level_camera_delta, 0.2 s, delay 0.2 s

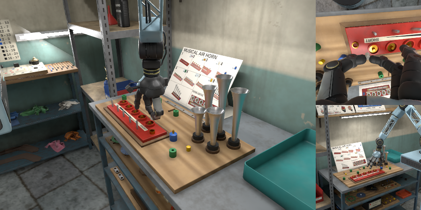R -41 425 828, -4 99 10, -41 -11 91, 6, tips 0 -17 158, 30 95 176, 0 12 160, -30 97 176. Base. Camera 523, -2 42 91, 100 4 0

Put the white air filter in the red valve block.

R496519459499500501494t500505498i500499500m500492496r500500500 B500500500
